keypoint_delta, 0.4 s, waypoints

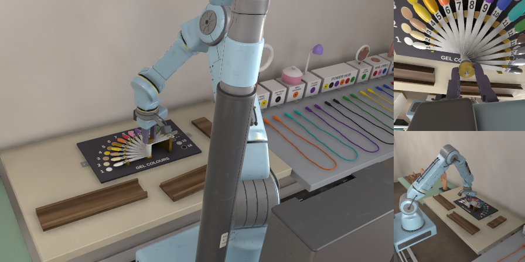R -92 787 1108, 0 100 0, 58 0 82, 25. Base. Camera 1679, 5 56 83, 100 -8 0

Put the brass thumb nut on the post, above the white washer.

R494501510504500538492500466 B500501500
